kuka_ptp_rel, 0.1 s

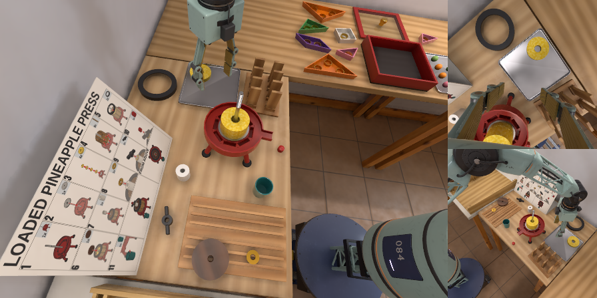R joints 31 47 79 0 55 13, 801 -466 137, -3 2 -100, -71 -71 0, 104. Torso joints 146. Base. Camera 746 74 680, -2 -45 -89, -99 -12 8

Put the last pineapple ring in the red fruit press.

PTP_REL {A1 0.69, A2 2.35, A3 -3.98, A4 0.00, A5 1.66, A6 -0.69}
